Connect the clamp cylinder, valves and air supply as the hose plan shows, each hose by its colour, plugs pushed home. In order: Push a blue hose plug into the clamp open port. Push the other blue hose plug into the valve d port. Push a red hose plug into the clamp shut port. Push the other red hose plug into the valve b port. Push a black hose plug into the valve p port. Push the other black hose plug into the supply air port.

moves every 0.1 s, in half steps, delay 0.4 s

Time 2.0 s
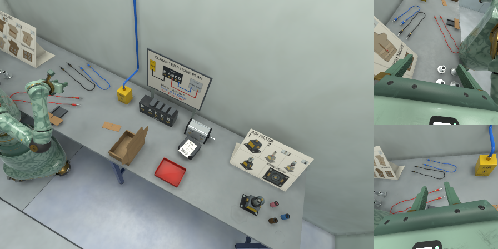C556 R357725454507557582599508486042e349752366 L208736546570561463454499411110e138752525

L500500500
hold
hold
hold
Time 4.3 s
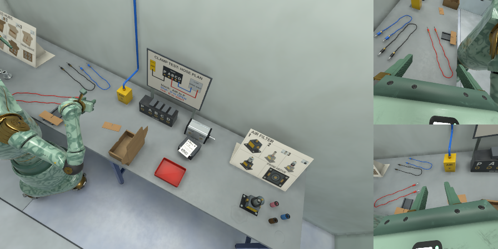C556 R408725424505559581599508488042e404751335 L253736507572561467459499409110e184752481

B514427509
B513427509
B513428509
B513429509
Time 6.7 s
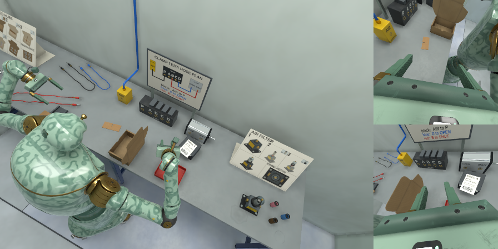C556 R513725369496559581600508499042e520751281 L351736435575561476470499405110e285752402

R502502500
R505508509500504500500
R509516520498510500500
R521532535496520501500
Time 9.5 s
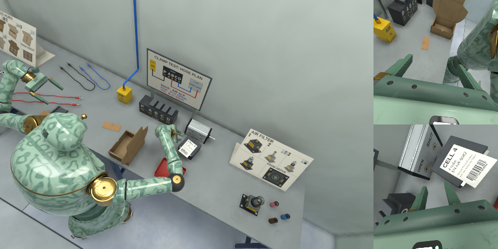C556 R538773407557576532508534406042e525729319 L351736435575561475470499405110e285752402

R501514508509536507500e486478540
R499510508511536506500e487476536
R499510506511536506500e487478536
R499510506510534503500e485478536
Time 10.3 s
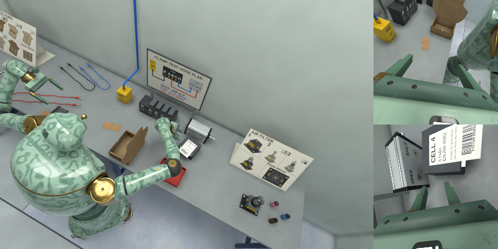C556 R538779411561579512457545422042e520722335 L351736435575561475470499405110e285752402

hold
hold
hold
hold
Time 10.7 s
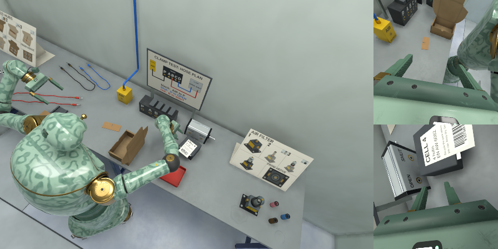C556 R538780412561579507447547430042e518721338 L351736435575561475470499405110e285752402

R503510496
R507524493e503506496
R514542488500502500500e503506496
R520550485e500500502
R521546483
R523532481
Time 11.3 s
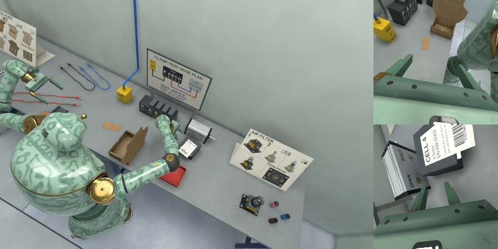C556 R539782411560579507447547429042e518722338 L350736435575561475470499405110e285752402

R526520477
R532510474
R544506464500502500500
R557504454
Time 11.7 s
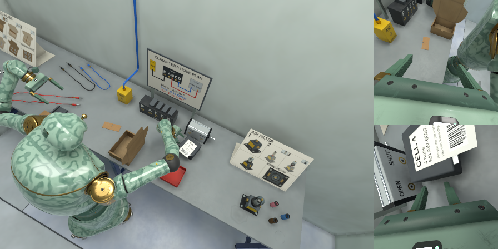C556 R543791409561579507446547430042e519723337 L351736435575561475470499405110e285752402

R560502452
R555500454
R555500454
R555500454
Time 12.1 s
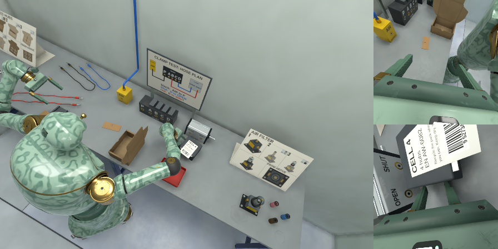C556 R548793404560580507446547430042e522724331 L350736435575561475470499405110e285752402

R557502454
R557500454
R553500457
R546500462
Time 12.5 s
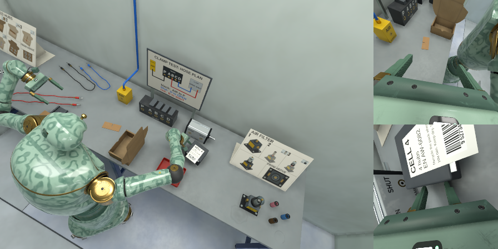C556 R560793395560580508446547430042e524725322 L350736435575561475470499405110e285752402

R535500471
R528500478
hold
hold
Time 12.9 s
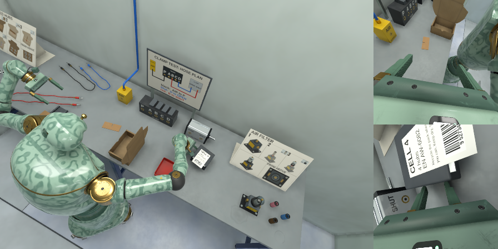C556 R568793388560580508446547430042e526726316 L350736435575561475470499405110e285752402

hold
R505488495 L506498511
R500474500e499480504 L512496528502498502496
R493456503498498498500 L518496555504496503500
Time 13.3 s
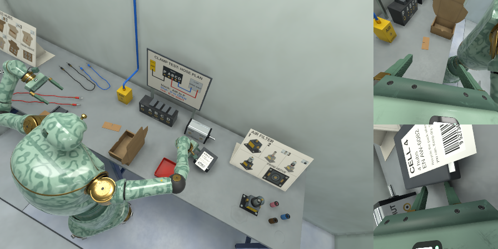C556 R571793386560580508446547430042e526726314 L350736435575561475470499405110e285752402

R487446506498494498500 L525498578504494503487
R490442501497486495500 L530504597504492503500
R497446492495478495500 L535512606504488503487
R507454479493470493500 L537522607504486499500
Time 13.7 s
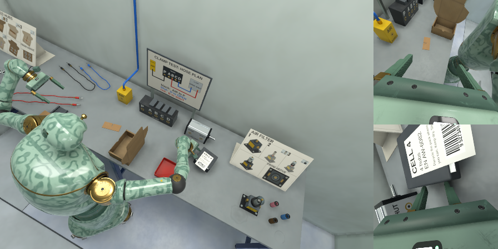C556 R571790386560579507446547430042e526723314 L352735439575562476470500405106e285749406

R513460470493466491500 L535532604505486497488
R514464462493464491500 L533544602503482492500
R514462460494464489500 L532552598502478488487
R517462454494466487500 L529554591501474482500
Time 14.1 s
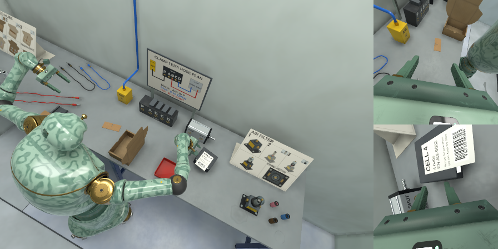C556 R569778385562578512457546423042e526718307 L359737460575563482476501403080e289741418

R518460448492466487500 L524550584499470480493
R519458442490468484500 L517542577497466477500e503502505
R521452440488470482500 L510536572495464479500
R521444438489474478500 L502532567495462481500
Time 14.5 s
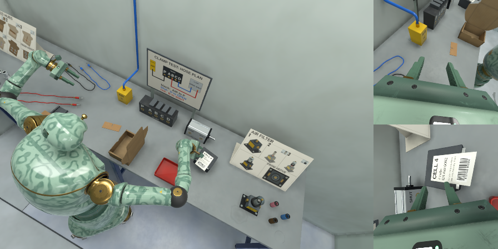C556 R572770377563574525482544412042e526717291 L366746480581558492488503401055e292737424

R519436440489478476500 L497526564494462483500
R514432449491484478500 L491530561494462485500
R508432463494488483500 L487534561494462487500
R503444478500490488500 L484540556493462491500
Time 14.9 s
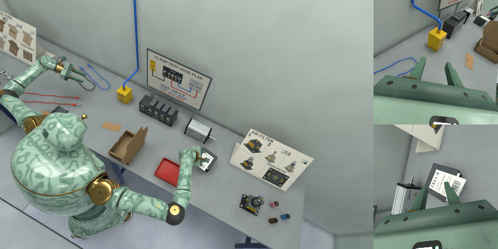C556 R576761365565568534508538408042e522718275 L369755497588546509511499401048e293737425

R502462488 L483540548493466493500
R501480494500498498500 L485532534495474495500
L489522521496484497500
L495512509496492497500
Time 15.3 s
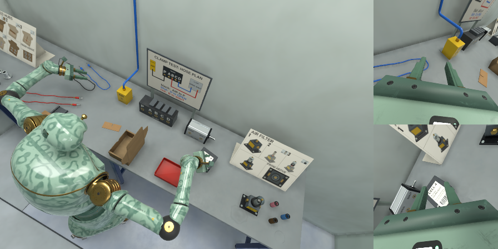C556 R579748356570561538524530408042e518721266 L367761509587538530536492407048e293740425

hold
L500500500500498500500
hold
hold
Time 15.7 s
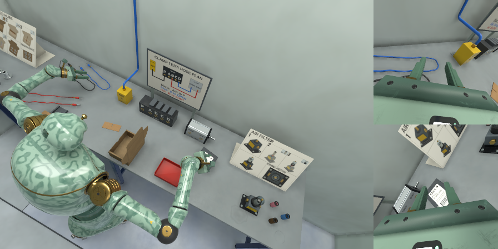C556 R579744355570559539526530408042e517721265 L365767516583537542549488414048e294741425

R500498500 L500496500
R498488500e498492498 L498486500e500496498
R498470498502500498500e498482498 L498470498e501486496
R499454496e498474498 L498454498e501474496
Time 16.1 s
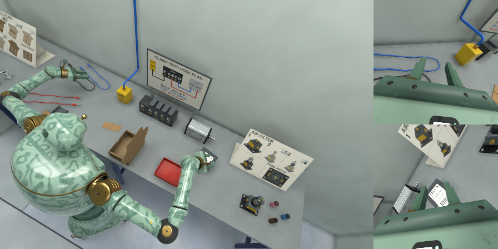C556 R579744355570559539526530408042e517721265 L365767516582537543550487415048e294741425

R499448496e498472502 L499448496e500466498
R498452500e499470504 L500452498e500462498
R500456500e499468504 L500456500e500460500
R500460500e499470504 L500460500e500462500
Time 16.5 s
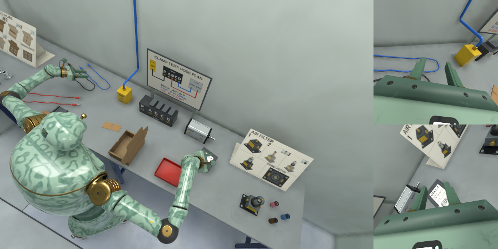C556 R579740355571558540526531409042e517718265 L365763516582537543550487415048e294738425

R500464500e499474504 L500466500e500466500
R500472500e499478504 L500470500e502468500
R502474500e499478504 L500472500e504468501
R500482500e499484504 L500480500e504474501
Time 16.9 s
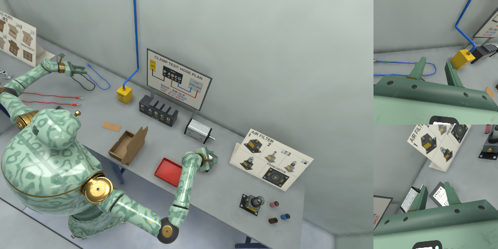C556 R579730354571559540526531409042e517711265 L365753516582537543550487415048e294730424

R500492500e499496504 L500494500
R500502500498500502500
hold
hold
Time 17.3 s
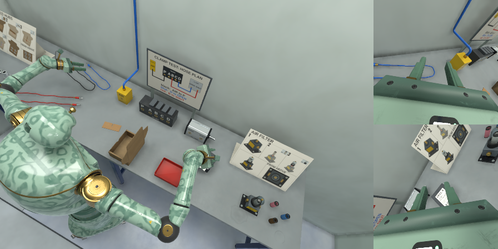C556 R579723355571559540526531409042e516707266 L365747516582537543550487415048e294724425

hold
B500501499
R500498500 B499506495
B497513488
